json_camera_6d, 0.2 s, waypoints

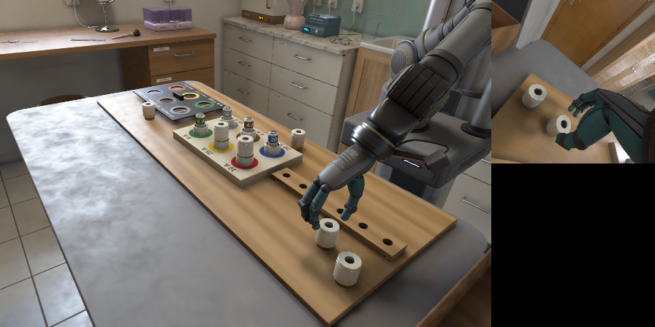R 131 83 529, -4 86 52, -95 12 -27, 41, tips 13 13 104, 20 67 105, 5 66 105. Base. Camera 408, 4 -86 -52
{"arm": {"position": [0.131, 0.083, 0.529], "rotation": [0.295, 0.504, -0.812, -0.955, 0.122, -0.272], "gripper": 0.041, "thumb": [0.013, 0.013, 0.104], "index": [0.020, 0.067, 0.105], "middle": [0.005, 0.066, 0.105]}, "base": [0.000, 0.000, 0.000]}

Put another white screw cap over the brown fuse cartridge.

{"arm": {"position": [0.129, 0.098, 0.538], "rotation": [0.296, 0.503, -0.812, -0.954, 0.121, -0.272], "gripper": 0.033, "thumb": [0.013, 0.016, 0.104], "index": [0.020, 0.062, 0.105], "middle": [0.005, 0.061, 0.105]}, "base": [0.000, 0.000, 0.000]}
